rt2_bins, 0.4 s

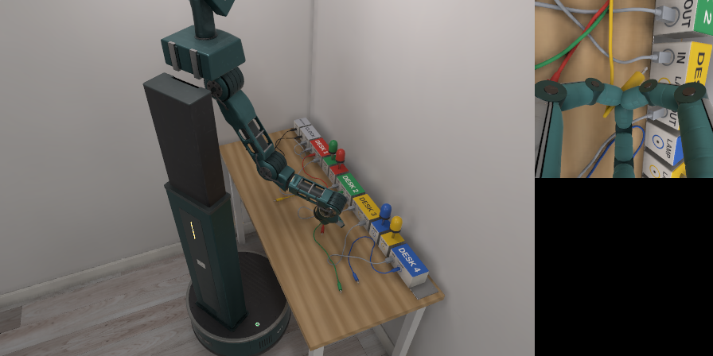R 256 -373 64, 65 -3 -76, 44 -80 41, 0, tips 0 -10 137, 4 3 135, -9 5 137. Base. Camera -768 -885 1287, 57 48 -67, 62 -78 -4

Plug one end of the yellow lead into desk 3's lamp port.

0 135 117 114 142 127 43 244 128 128 128 128 128 128 128 128 128 128 128 128
